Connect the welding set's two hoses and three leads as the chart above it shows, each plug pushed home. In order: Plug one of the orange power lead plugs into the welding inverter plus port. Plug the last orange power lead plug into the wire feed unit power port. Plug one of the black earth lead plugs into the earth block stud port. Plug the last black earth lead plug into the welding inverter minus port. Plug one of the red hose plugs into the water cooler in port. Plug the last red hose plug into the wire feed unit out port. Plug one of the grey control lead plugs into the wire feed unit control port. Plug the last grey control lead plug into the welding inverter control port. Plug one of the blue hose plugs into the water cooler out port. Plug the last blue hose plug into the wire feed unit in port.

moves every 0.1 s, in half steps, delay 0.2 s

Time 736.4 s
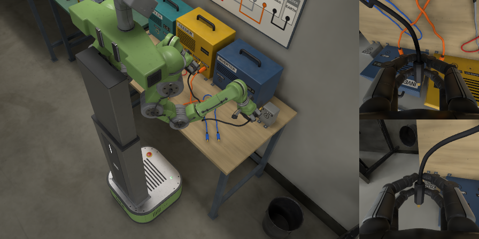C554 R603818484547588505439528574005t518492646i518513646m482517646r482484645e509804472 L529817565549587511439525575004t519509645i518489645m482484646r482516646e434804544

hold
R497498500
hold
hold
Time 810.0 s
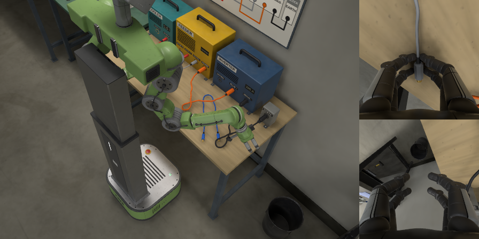C554 R602839455548587490477523594036t518474647i518526646m482526646r482474646e502813476 L479873575500600499600500501005t519508647i518487647m482482647r482518646e411809540

Lt500469479i500542469m500543471r500458472
Li500542470r500459473
hold
hold
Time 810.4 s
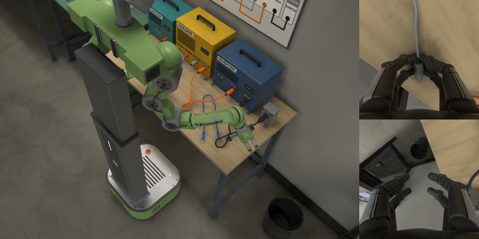C554 R602839455548587490477523594036t518474647i518526646m482526646r482474646e502813476 L479873575500600499600500501002t518506646i518489646m482485646r482515645e411809540

L501474501500498500500
L510446507501494499500
L536426520504486493500
L558424529507476487500
L569422534506466481500
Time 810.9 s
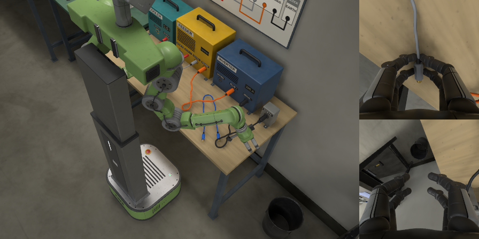C554 R602839455548587490477523594036t518474647i518526646m482526646r482474646e502813476 L480868575501600500600499502002t518506646i518489646m482485646r482515645e411808540

L568420533505460480500
L559422527505456477500
L548426522503454476500
L535434516500454473500
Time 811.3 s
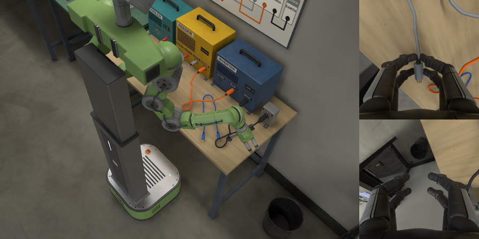C554 R602839455548587490477523594036t518474647i518526646m482526646r482474646e502813476 L493852582512599505596487524002t518506646i518489646m482485646r482515645e419808544

L527438512499454472500
L524442509496454472500
L523448508495452473500
L521454506490452475500e504502504
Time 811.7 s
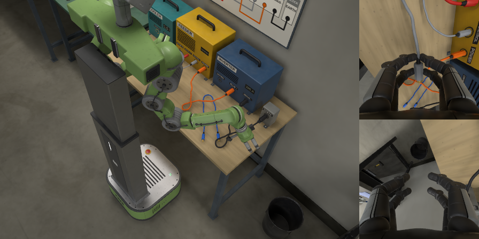C554 R602839455548587490477523594036t518474647i518526646m482526646r482474646e502813476 L502838586527595513579471553002t518506646i518489646m482485646r482515645e422808546

L521462506488452475500e506500503
L523468508485454478500
L524474506484454479500
L524478503479452481500
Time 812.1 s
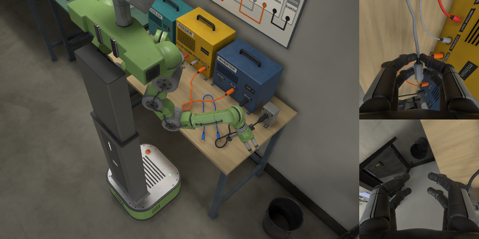C554 R602839455548587490477523594036t518474647i518526646m482526646r482474646e502813476 L508828587538591518550463578002t518506646i518489646m482485646r482515645e423809546

L524484503478452483500
L526488505477454484500
L527492503477454484500
L527496503475452485500
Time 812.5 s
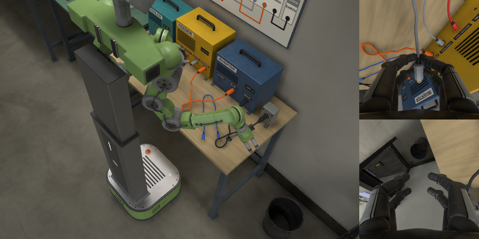C554 R602839455548587490477523594036t518474647i518526646m482526646r482474646e502813476 L513823589544588520516470594002t518506646i518489646m482485646r482515645e427810548

L527496503475454488500
L526498505473454488500
L524498503473454488500
L526500502474454487500
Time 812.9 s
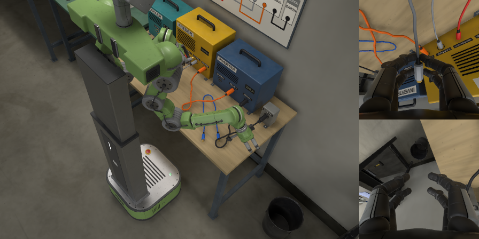C554 R602839455548587490477523594036t518474647i518526646m482526646r482474646e502813476 L519822589546587520481487597002t518506646i518489646m482485646r482515645e433812551

L526498502475454488500
L523498502477458490500
L517498502480466492500
L510498501488480495500
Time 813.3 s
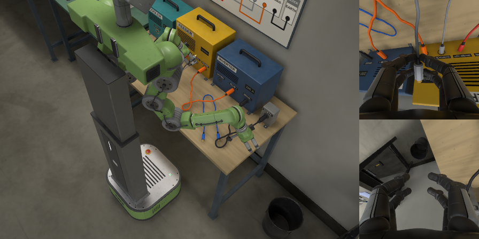C554 R602839455548587490477523594036t518474647i518526646m482526646r482474646e502813476 L525823590546587520450507586002t518506646i518489646m482485646r482515645e438812553

L501498501
hold
hold
hold
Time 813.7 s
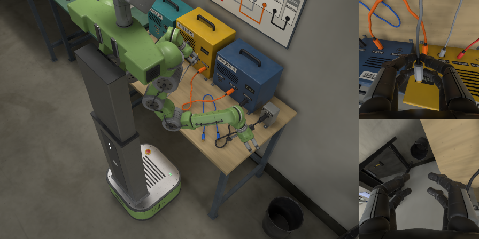C554 R603839455548587490477523594036t518474647i518526646m482526646r482474646e502813476 L528822590546587519437517576002t518506646i518489646m482485646r482515645e441813554

hold
L497500500
L496500499
hold
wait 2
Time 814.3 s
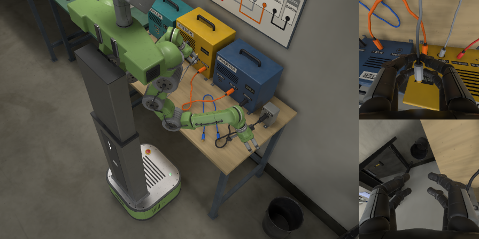C554 R602839455548587490477523594036t518474647i518526646m482526646r482474646e502813476 L528823591546587519437517576002t518506646i518489646m482485646r482515645e441813554

L497498500 B499497500
B498487500
B496473499
B495460499
B494452499
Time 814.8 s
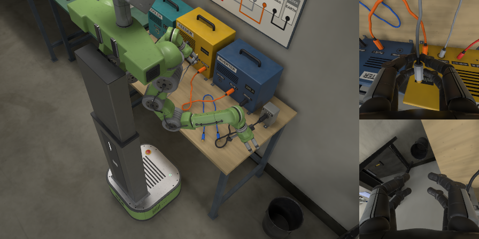C554 R603838455549587490477524594036t518474647i518526646m482526646r482474646e503813474 L528823590547586519437517576002t518506646i518489646m482485646r482515645e442813553

B494448499
B493450499
B494458499
B496470499
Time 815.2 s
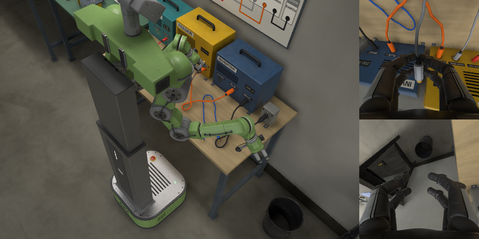C554 R614839438548587490477523595036t518474647i518526646m482526646r482474646e514813459 L540822573546587519437517576002t518506646i518489646m482485646r482515645e453813538

B498484499
hold
hold
hold
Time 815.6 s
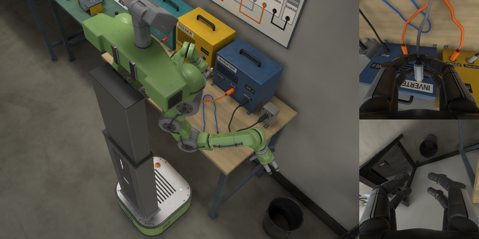C554 R622839426548587490477523595036t518474647i518526646m482526646r482474646e521813448 L548822561546587519437516576002t518506646i518489646m482485646r482515645e460813526

hold
hold
hold
hold
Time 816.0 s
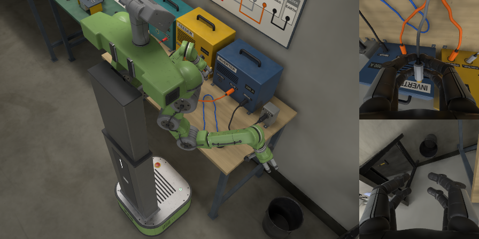C554 R621838428549587490478524595036t518474647i518526646m482526646r482474646e521813448 L547823563547586519438517576002t518506646i518489646m482485646r482515645e461813527

hold
hold
L497514503495500509500
L500532503492500520500
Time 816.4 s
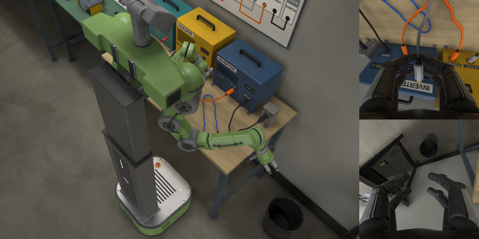C554 R622839426548587490477523595036t518474647i518526646m482526646r482474646e522813447 L548822562546587519438517576002t518506646i518489646m482485646r482515645e461813526

L503546506490500529500
L506552505487500532500
L506556508485498535500
L506560508486498536500
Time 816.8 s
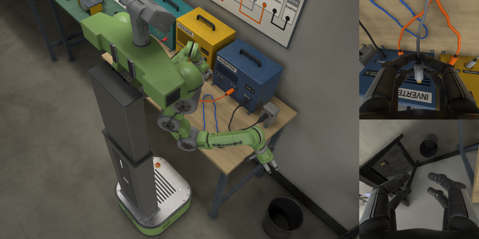C554 R621839427548587490478523595036t518474647i518526646m482526646r482474646e521813448 L548828563536592515436513576002t518506646i518489646m482485646r482515645e465811528

L511568515488500535500
L518576519487500532500
L528576528491500519500
L537568536496500507500
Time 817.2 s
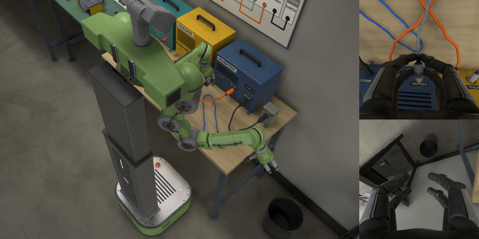C554 R622839427548587490477523595036t518474647i518526646m482526646r482474646e521813448 L550842565511599505433504574002t518506646i518489646m482485646r482515645e476807533

L539546538
L533520532
L518504519
L505498507
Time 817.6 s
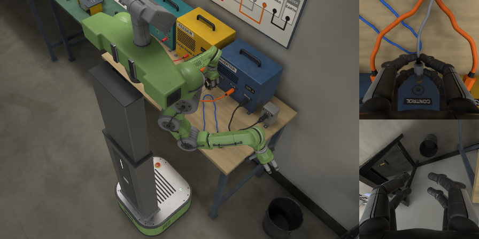C554 R622839427548587490477523595036t518474647i518526646m482526646r482474646e521813448 L556856571500600500433500574002t518506646i518489646m482485646r482515645e487805539

hold
hold
hold
hold
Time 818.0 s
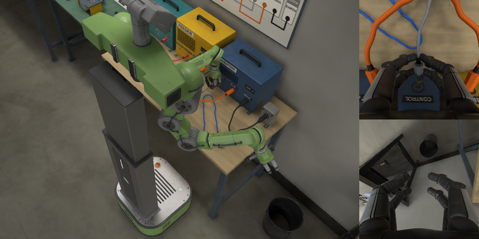C554 R622839427548587490477523595036t518474647i518526646m482526646r482474646e521813448 L559857574502600501433500574002t518506646i518489646m482485646r482515645e489804540

hold
hold
L500498500
hold
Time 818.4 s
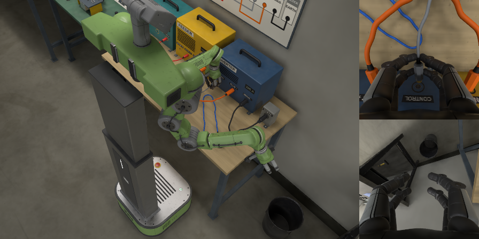C554 R622839427548587490477523595036t518474647i518526646m482526646r482474646e521813448 L559857574502600501433501574002t518506646i518489646m482485646r482515645e489804540

hold
hold
L503498506499502501500
L509498511499504501500
L512500514499506501500
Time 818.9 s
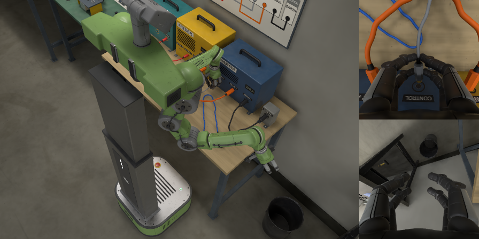C554 R622839427548587490477523595036t518474647i518526646m482526646r482474646e521813448 L559857574502600501433501574002t518506646i518489646m482485646r482515645e489804541

L512500511
L510498512500504500500
L509498511
L508498510
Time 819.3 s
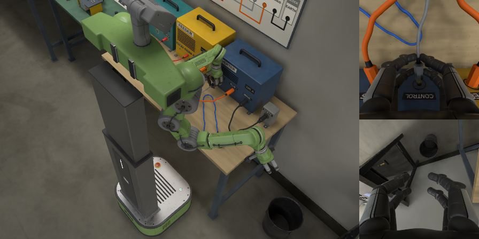C554 R622839427548587490477523595036t518474647i518526646m482526646r482474646e521813448 L562857576501600500435500576002t518506646i518489646m482485646r482515645e492802543

L506498508m500542472
L505498507
hold
hold
